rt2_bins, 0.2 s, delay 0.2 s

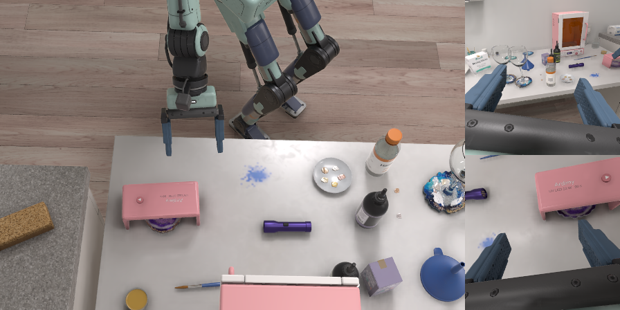R 207 -562 117, 46 -40 -79, -65 -76 0, 94. L 293 73 288, 57 -82 -7, -81 -54 -24, 94. Camera 625 -936 1199, -29 34 -89, 72 69 4

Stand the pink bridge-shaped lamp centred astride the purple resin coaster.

0 128 128 128 128 128 128 1 128 128 128 128 128 128 0
